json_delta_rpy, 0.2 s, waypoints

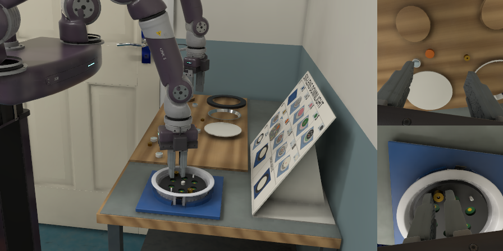R 436 -19 50, 1 0 -100, 89 45 0, 17. L 360 418 140, 1 -1 -100, 18 98 -1, 72. Base. Camera 718 -951 553, -25 90 -36, 96 28 4

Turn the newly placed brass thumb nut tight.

{"right": {"position": {"x": 2.7, "y": 1.9, "z": 0.2}, "rotation": {"roll": 0.0, "pitch": 0.1, "yaw": 29.0}}, "left": {"position": {"x": -0.1, "y": 0.0, "z": 0.0}, "rotation": {"roll": 0.1, "pitch": 0.0, "yaw": 0.0}}}
